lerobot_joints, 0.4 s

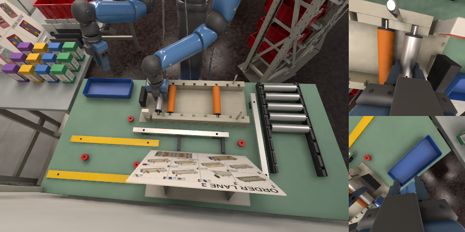R joints 20 -12 130 0 -105 0, 365 -320 186, 19 -7 -98, -34 -94 0, 40. L joints -40 9 83 0 -92 51, 398 -50 54, 0 0 -100, 18 -98 0, 35. Torso joints 830. Base. Camera 785 171 730, -40 -17 -90, -26 96 -6
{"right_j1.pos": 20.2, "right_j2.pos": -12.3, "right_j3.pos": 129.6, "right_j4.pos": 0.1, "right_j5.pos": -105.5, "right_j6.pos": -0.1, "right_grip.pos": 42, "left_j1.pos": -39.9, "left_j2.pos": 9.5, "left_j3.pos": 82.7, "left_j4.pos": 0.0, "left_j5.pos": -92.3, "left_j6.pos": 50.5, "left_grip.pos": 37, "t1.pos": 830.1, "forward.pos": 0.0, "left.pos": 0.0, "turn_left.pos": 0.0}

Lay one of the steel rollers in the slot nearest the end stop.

{"right_j1.pos": 20.3, "right_j2.pos": -12.3, "right_j3.pos": 129.5, "right_j4.pos": 0.1, "right_j5.pos": -105.5, "right_j6.pos": -0.2, "right_grip.pos": 42, "left_j1.pos": -39.9, "left_j2.pos": 9.8, "left_j3.pos": 79.4, "left_j4.pos": 0.0, "left_j5.pos": -89.2, "left_j6.pos": 50.5, "left_grip.pos": 27, "t1.pos": 830.2, "forward.pos": 0.0, "left.pos": -0.1, "turn_left.pos": 0.0}
